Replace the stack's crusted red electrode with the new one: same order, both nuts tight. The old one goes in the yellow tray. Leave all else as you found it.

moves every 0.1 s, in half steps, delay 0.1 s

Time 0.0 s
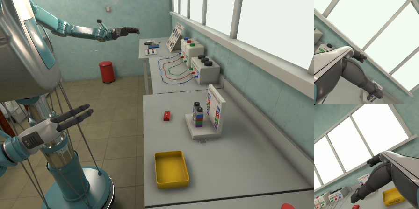C531 R435568359540509591586461466096t515488623i521606624m504606625e338548349 L457542520549502413413507451096t515512623i521394624m504394625e343535562

hold
B503498497
B511492490
B522483480
B532475470
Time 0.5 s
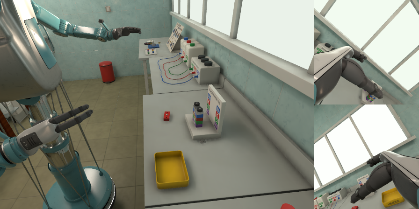C531 R436568356542508591585460465096t515488623i521606624m504606625e339548349 L462542517547501412412508453096t515512623i521394624m504394625e347535561

B540469462
B545465457
B547462454
B547462454
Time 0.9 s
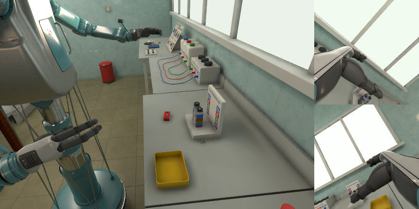C531 R448568339552509585580461455096t515488623i521606624m504606625e349548344 L492542495537502407407507464096t515512623i521394624m504394625e380535554

B545464456
B541468461
B534473468
B524481476
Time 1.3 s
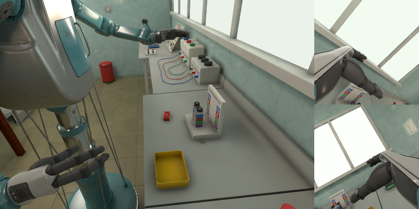C531 R459569317563509577573461444096t515488623i521606624m504606625e362548334 L524542465523502403403507477096t515512623i521394624m504394625e425535538

B514489486
hold
hold
hold
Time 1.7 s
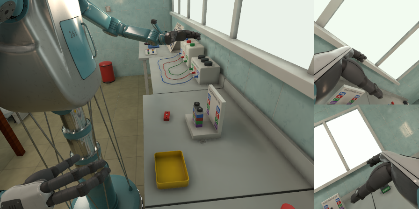C531 R460569312565509575572461442096t515488623i521606624m504606625e364548332 L529542460521502402402507479096t515512623i521394624m504394625e433535534

hold
hold
hold
hold
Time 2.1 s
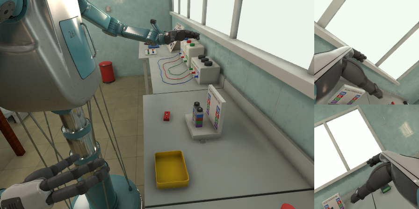C531 R460569313565509575572461442096t515488623i521606624m504606625e363548333 L528542460521502402402507479096t515512623i521394624m504394625e432535535

hold
Ri499500500m500496500
Ri497500500m500476497
Ri496500500m501449480
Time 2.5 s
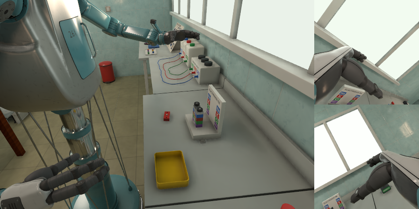C531 R460568313565508575572461442096t515488623i520606624m504599625e363548333 L528542460521502402402507479096t515512623i521394624m504394625e432535534

Ri495500500m502445456
Rm502466456
Rm501488473
hold
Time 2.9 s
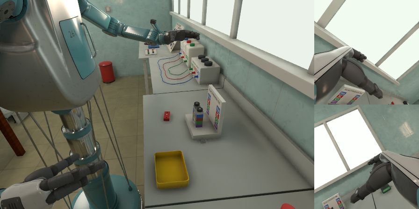C531 R459568313565508575572461442072t515488623i515605624m506545582e363548333 L528542460521502402402507479096t515512623i521394624m504394625e432535534

Rm500498495
Rm500499496
hold
hold
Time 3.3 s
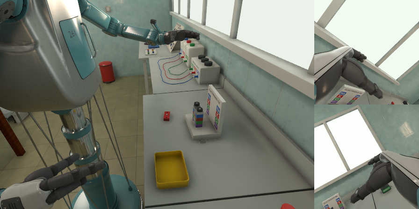C531 R459568313565509575572461442072t515488623i515605624m506543575e363548333 L528542460521502402402507479096t515512623i521394624m504394625e432535534

hold
Rt500504501i500491502 L505494506503496500500t500497501i500503501m500504500
Rt500509502i500485502 L511486512507492500500t500491501i500509501m500509500
Rt500511501i500484501 L516476518513488500500t500488501i500511501m500512500
Rt500513500i500488500 L520472523518486501500t500489500i500512500m500512500
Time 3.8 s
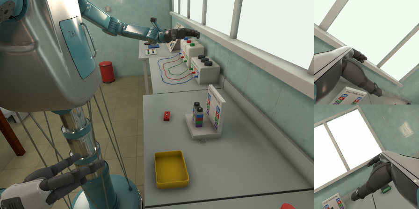C531 R459568313565509575572461442060t515494625i515594626m506543575e364548333 L530540462525505403403508476090t515506624i521401626m504400625e432534535

Rt500510500i500489500 L519470525522484503500t500489500i500511500m500512500
Rt500511500i500488500 L517470525526486505500t500488500i500511500m500512500
Rt500512500i500489500 L509472521528490507500t500486500i500511500m500512500
Rt500511500i500489500 L500476520529492508500t500493500i500506500m500507500
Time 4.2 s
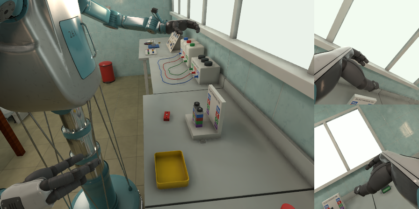C531 R459568313565508575572461442039t515508625i515579626m506543575e364548333 L534535467534522409406511468061t515492625i521415626m504415625e433526539

Rt500510500i500495500 L491482514531496511500t500489499i500507499
Rt500509500i500496500 L484486512531500511500t500501500i500502500m500502500
Rt500502500i500494499 L476490511530504513500t500497500i500504500m500504500
Rt501516497i502480495m500500498 L470494507528508514500t501487498i500510499m500506499
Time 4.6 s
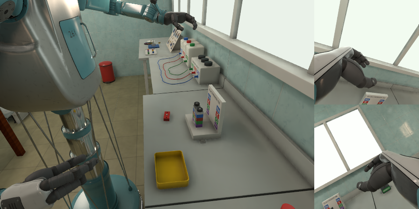C531 R459568313565508575572461442023t515520625i515571626m506543574e364548333 L532532470534543416406511468047t515484624i521422625m504421625e435509545

Rt500503500i499500500m500501500 L465494504528512514500t500499500i500502500m500502500
Rt501511498i501494499m500500499 L461496502528514514500t500492499i500505499m500504499
Rt500496501i499510502m500500501e500500500 L457498500525516513500t499506501i500496501m500499501e491438504
Rt499496501 L454498499525516513500m500499500
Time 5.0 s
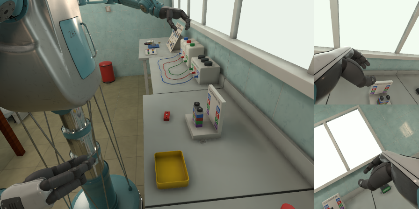C531 R459568313565508575572461442010t516529623i516563624m506544574e364548333 L524532472522562425403507477035t515477624i521428625m504426625e434494547

L454498499524518512500
L456500498520518510500
Rt500499500 L466500498513514508500
L477500500509510506500
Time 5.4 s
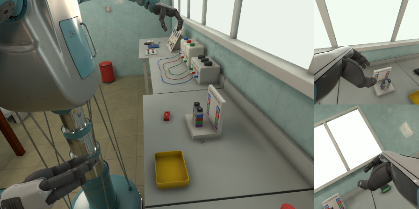C531 R459568313565508575572461442018t515523625i516570625m506543574e364548333 L514532472508574433401502490043t515482624i521425626m504424625e431486548

L489500498505506504500
hold
hold
hold
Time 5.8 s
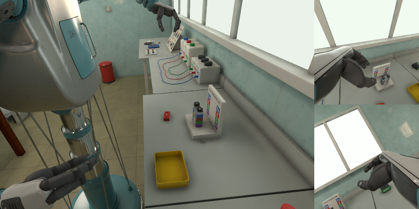C531 R459568313565508575572461442018t515523625i515570625m506543574e364548333 L512532472504576436400500493043t515482624i521425626m504424625e430485548

hold
R504500499
R514498499502504499500
R532496499504506495500
R549494498507510492500e524516495
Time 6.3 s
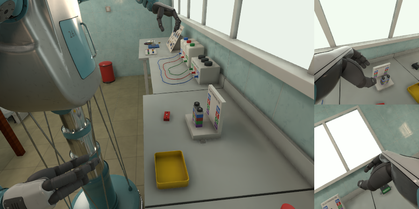C531 R461568313566507574571461441018t515523625i515570625m506543574e364548333 L512532472504576436400500493043t515482624i521425626m504424625e430485548

R566492498508512491500e531520491
R580490499510514493500e540526493
R594488501512516493500e549530495
R606486507518516494500e560532497
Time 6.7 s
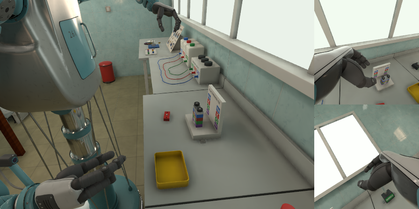C531 R476566312573499569563461433018t515523625i515570625m506543574e371553332 L512532472504576436400500493043t515482624i521425626m504424625e430485548

R616488520522514496500e568534501
R623494540526510501500e574534504
R630496565530502507500e581534511
R635496591536494511500e589532515
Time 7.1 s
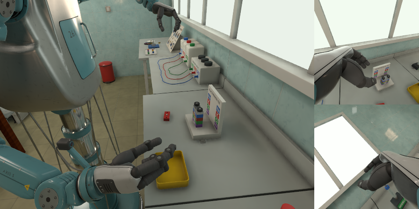C531 R501564318578486561556472422018t515523625i515570625m506543574e385560331 L512532472504576436400500493043t515482624i521425626m504424625e430485548

R637490617535488513500e596528520
R634484640533482517500e603520523
R627472660529476521500e607512525
R617462677523472523500e611504524
